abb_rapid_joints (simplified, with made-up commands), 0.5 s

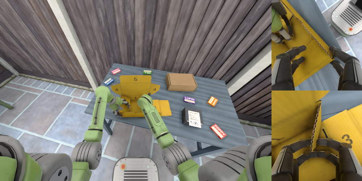R joints -22 -21 62 52 10 -84 162, 543 -78 789, 43 -8 -90, -39 -92 -10, 0, tips 19 -8 131, 18 7 128, -18 6 128, -18 -5 128. L joints -1 -24 71 52 63 -117 -3, 476 92 840, 4 -40 -92, -69 66 -32, 62, tips 19 41 147, 18 -37 146, -18 -43 146, -18 40 146. Torso joints 713. Base. Head 0 52. Camera 104 0 1553, 62 0 -79, 0 -100 0
T_ROB_R: MoveAbsJ [-21.6,-21.1,61.6,51.9,9.7,-83.9,162.0], v10, fine, tool0;
T_ROB_R: g_MoveTo 0.0;
T_ROB_R: Set_thumb [18.5,-8.5,130.7];
T_ROB_R: Set_index [18.4,7.2,128.3];
T_ROB_R: Set_middle [-18.4,5.6,128.3];
T_ROB_R: Set_ring [-18.4,-4.8,128.2];
T_ROB_L: MoveAbsJ [-0.9,-24.3,71.3,52.0,63.0,-117.4,-2.8], v10, fine, tool0;
T_ROB_L: g_MoveTo 62.4;
T_ROB_L: Set_thumb [18.8,41.4,146.9];
T_ROB_L: Set_index [18.4,-37.0,146.3];
T_ROB_L: Set_middle [-18.4,-43.3,146.4];
T_ROB_L: Set_ring [-18.4,39.6,146.0];
Set_torso [713.2];
Set_base [0.0,0.0,0.0];
Set_head [-0.1,52.0];

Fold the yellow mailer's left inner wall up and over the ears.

T_ROB_R: MoveAbsJ [-21.5,-20.9,60.4,51.2,9.5,-82.7,161.2], v30, fine, tool0;
T_ROB_R: Set_thumb [18.4,5.6,120.0];
T_ROB_R: Set_index [18.4,-13.4,115.4];
T_ROB_R: Set_middle [-18.4,-12.0,115.4];
T_ROB_R: Set_ring [-18.4,12.7,115.3];
T_ROB_L: MoveAbsJ [-7.1,-23.4,69.7,52.0,51.6,-116.2,1.2], v50, fine, tool0;
T_ROB_L: g_MoveTo 56.5;
T_ROB_L: Set_thumb [18.8,37.5,145.9];
T_ROB_L: Set_index [18.4,-34.0,144.8];
T_ROB_L: Set_middle [-18.4,-34.0,145.4];
T_ROB_L: Set_ring [-18.4,34.5,146.0];
Set_torso [712.3];
Set_base [0.0,0.1,0.0];
